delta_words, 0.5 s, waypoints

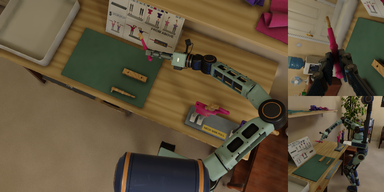R 34 1221 555, -91 27 32, 39 81 43, 14. Base. Camera 1481, 0 96 27, 100 0 0

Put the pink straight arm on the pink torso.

R right 0 close 14 B510458501
